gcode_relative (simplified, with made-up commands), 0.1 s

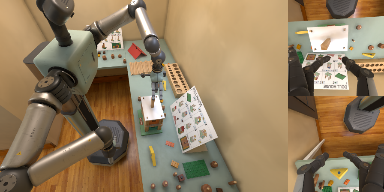R 298 -373 190, -1 1 -100, -26 97 1, 37, tips 0 -29 145, 23 102 129, 0 26 147, -23 101 131. L 521 17 375, 3 -1 -100, -13 99 -1, 30, tips 0 25 144, 23 -101 131, 0 -23 146, -23 -103 129. Base. Camera 489 -596 1035, -4 63 -78, 100 9 2

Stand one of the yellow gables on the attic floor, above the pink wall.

T1 G91 G1 X0.3 Y0.3 Z0.0
T2 G91 G1 X5.8 Y23.8 Z-12.3 A-0.3 B0.0 C-4.2 S30.6
